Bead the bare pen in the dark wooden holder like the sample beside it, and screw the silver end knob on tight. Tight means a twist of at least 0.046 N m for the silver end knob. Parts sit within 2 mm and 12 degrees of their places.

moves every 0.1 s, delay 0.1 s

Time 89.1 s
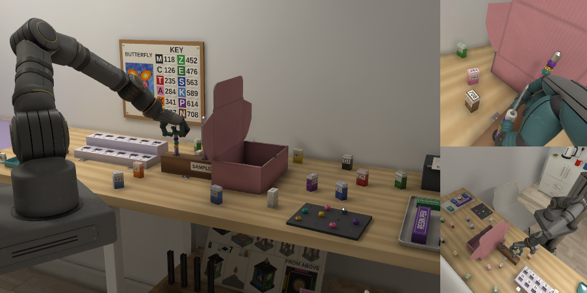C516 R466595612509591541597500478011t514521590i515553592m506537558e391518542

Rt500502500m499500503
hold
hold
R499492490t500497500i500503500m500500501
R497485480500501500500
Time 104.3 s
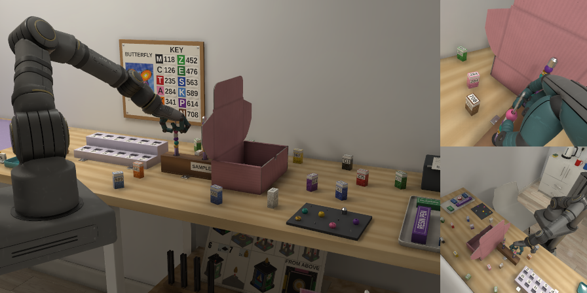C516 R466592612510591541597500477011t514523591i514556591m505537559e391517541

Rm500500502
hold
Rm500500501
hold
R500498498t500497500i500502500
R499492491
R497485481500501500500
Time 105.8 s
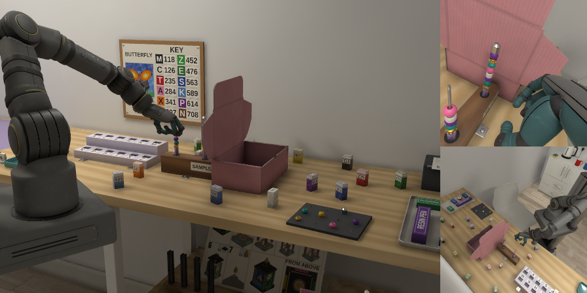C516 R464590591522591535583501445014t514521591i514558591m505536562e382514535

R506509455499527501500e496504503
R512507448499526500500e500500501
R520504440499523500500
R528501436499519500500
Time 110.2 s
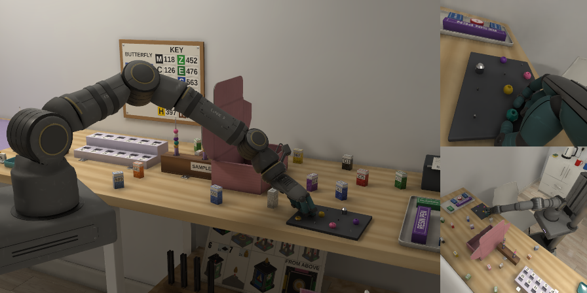C516 R551622527538590520546500411014t514521591i514558591m505536562e450542539

Rt500505500i500495500
hold
Ri500495500
Rt500502500i500495500
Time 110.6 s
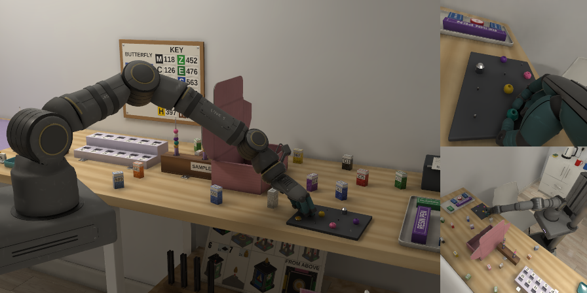C516 R551622527538590520546500411008t514525591i515554592m505536562e450542539

Rt500502500i500495500
Rt500502500i500495500
Rt500500499i500499499
Rt501502498i501497498m500500498
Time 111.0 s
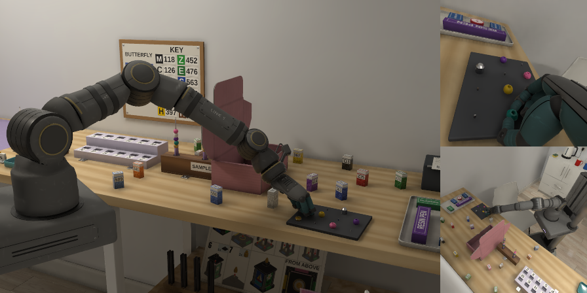C516 R551622527538590520546500411005t514526591i515550592m505536562e450542539

Rt501503498i501497497m500500497
Rt501505498i501495498
Rm500500497
Rm500500497
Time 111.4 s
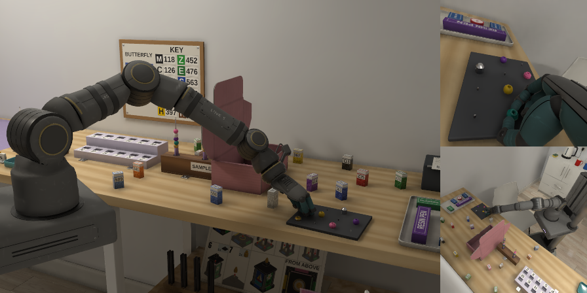C516 R551622527538590520546500411004t515526590i516549591m505537560e450542539

hold
Rm500500497
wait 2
R500493500m500500498
R499485500
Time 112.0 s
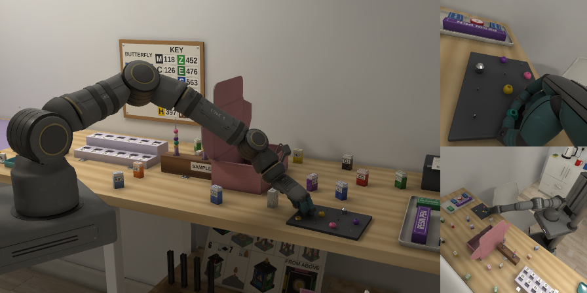C516 R551622527538590520546500411004t515526590i515549592m505537555e450542539

R494472500
R486463500m500501498
R468461502e468459503
R449463503500499499500e454454507
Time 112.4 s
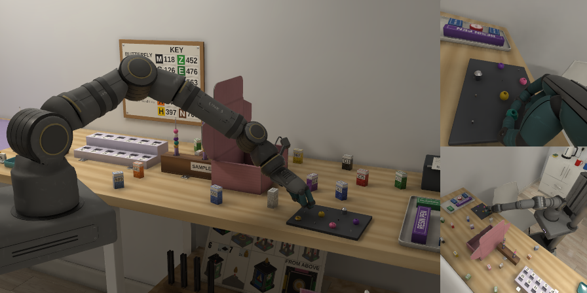C516 R549614527538590520546500411004t515526590i515549592m505537553e446534539

R435467504
R427470504500499499500
R424471505501499499500
R423472506
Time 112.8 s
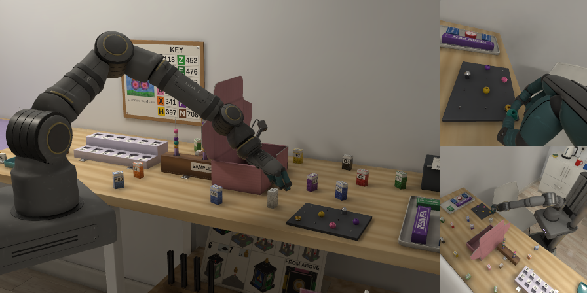C516 R531603528539590521548499412005t515526590i515549592m505538552e428521542

R423474509
R424476513
R426478520499499501500
R428480527499499502500
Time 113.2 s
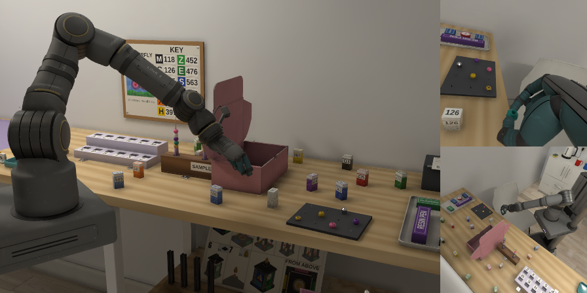C516 R511596531540589522548500412005t515526590i515549592m505538552e411514540

R432482536498499503500
R436485544498499503500e450495478
R442489553497499504500
R447492560497499505500
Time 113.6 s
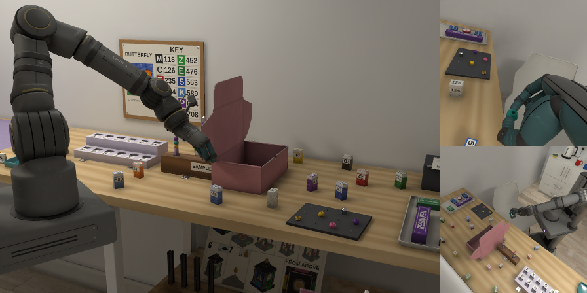C516 R488590542537590521549500413005t515526590i515549592m505538552e389510533

R453494566497498505500
R458494570497495505500
R463493572498491505500
R468491573499486504500
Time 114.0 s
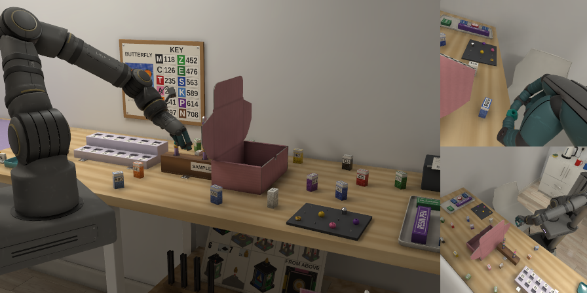C516 R473588562533593519552499414005t515526590i515549592m505538552e384513534

R475488571500481503500
R482485567501477501500
R489483561502474500500
R495482554503472499500
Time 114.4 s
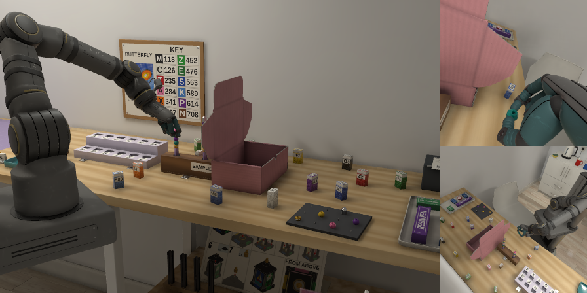C516 R465585583526593524567500426005t515526590i515549592m505538552e384514536

R499482548503472499500
R502482544503472498500
R503481542503472498500
R504482540504473498500
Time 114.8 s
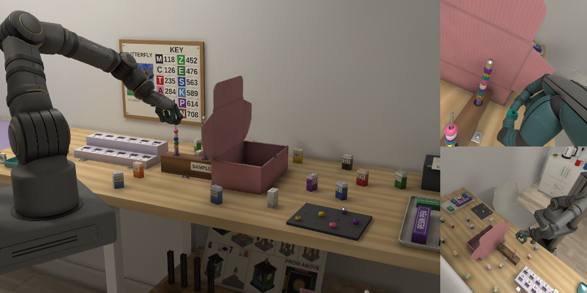C516 R464580597520593531583501445005t515526590i515549592m505538552e386513535

R504484537504474498500
R504489532503478498500
R503499523502484499500
R502508514501490499500
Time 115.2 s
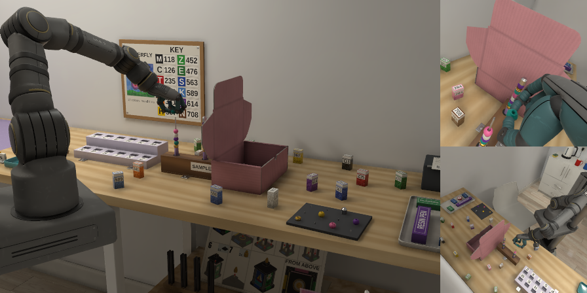C516 R465576609513591539595500469005t515526590i515549592m505538552e390511535

R502511506501495500500
hold
hold
hold
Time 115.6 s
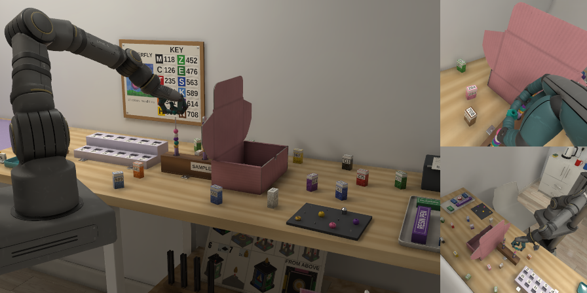C516 R465578612510591541597500477005t515526590i515549592m505538552e391512536

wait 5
R502499499
hold
hold
hold
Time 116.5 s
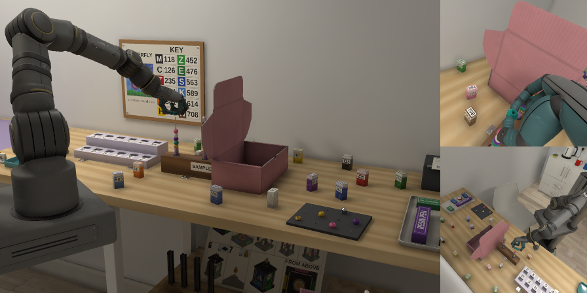C516 R466578612510591541597500477005t515526590i515549592m505538552e391512536

hold
R501501499
R501503499
R501505499
R501506499
R501507499
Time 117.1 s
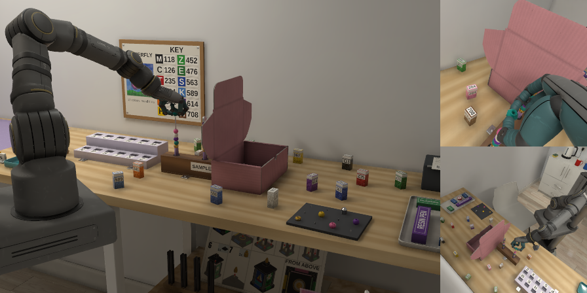C516 R466579612510591541597500477005t515526590i515549592m505538552e391512536

R501507499
R501506499
hold
hold
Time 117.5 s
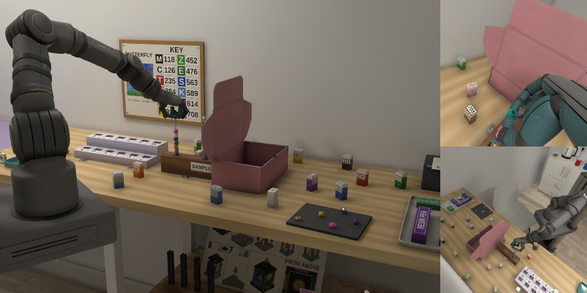C516 R466581612510591541597500477005t515526590i515549592m505538552e391513537

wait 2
R500506500
R500512500t500503499i501495497
R501518500501500500500
R501519500
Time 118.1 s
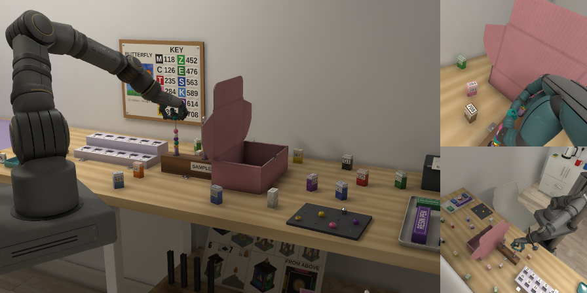C516 R466583612510591541597500477005t515526590i516549591m505538552e391514538

R501517499
R501513499t500503499i500497498
R501508499t500501500i500499500
Rt500499500i500501500
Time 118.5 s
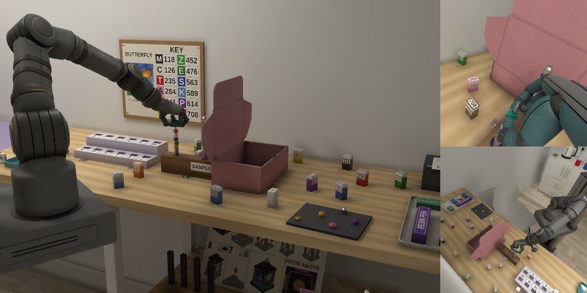C516 R466588612510590541597500477005t515526590i515549591m505538552e390516540

Ri500501500
Rt500498500i500502500
Rt500497500i500502500
Rt500495501i500504500
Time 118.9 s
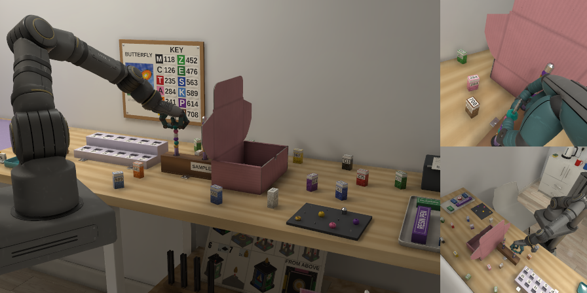C516 R466589612510590542597500477007t515525590i515550591m505538552e390516540

Rt500498500i500505500m500499502
Ri499504500m500499506
Rt500502499m500498506
Rm500499506
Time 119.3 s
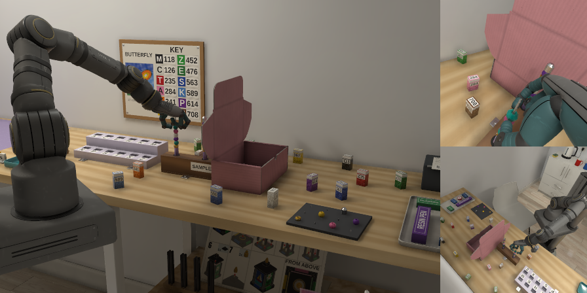C516 R466589612510590541597500477012t515521591i515555591m505537554e390516540

Rt500501500m500500505
hold
Rm500501502
hold
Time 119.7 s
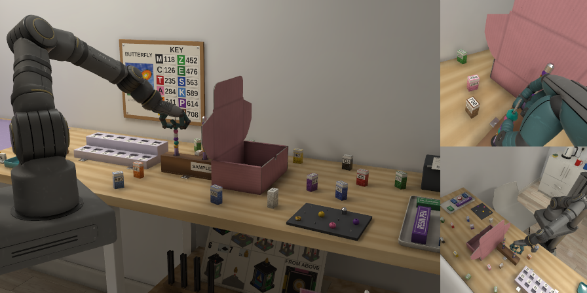C516 R466589612510590541597500477011t515523590i514556591m505536562e390516540

hold
R499492491t500498500i500502500
R497485481500501500500
R495484469500507500500
R495488462499513501500
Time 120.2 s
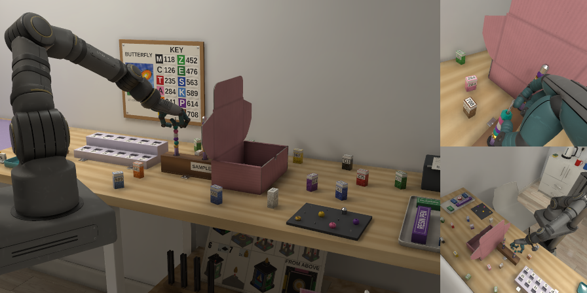C516 R465586608510590542597500476014t515521590i514558591m505537562e389513537

R496498461498520501500
R497505463498524501500
R498510465498526501500
R499512466498527501500
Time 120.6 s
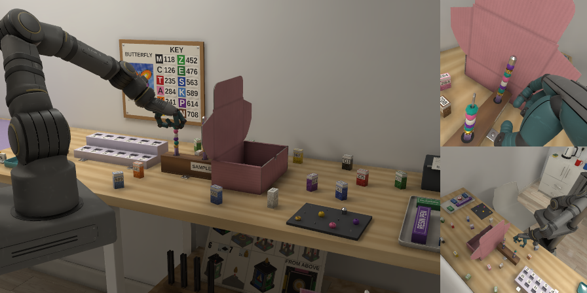C516 R464586598517591538591500459014t515521590i514558591m505537562e385513534

R500513465498527502500
R501513464498527502500
R505512459498527501500
R510511453498527501500
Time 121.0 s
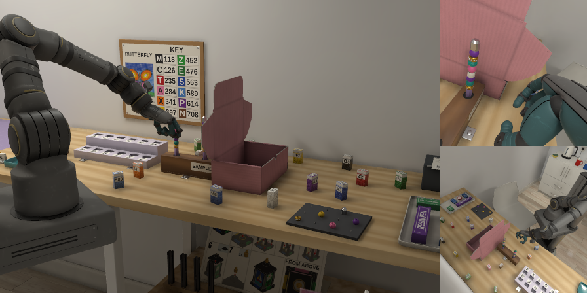C516 R464590588525592531576501436014t515521590i514558591m505537562e382516536

R518509444499524501500
R526506437499521500500
R534502433500514500500
R539498433500508499500e514485490
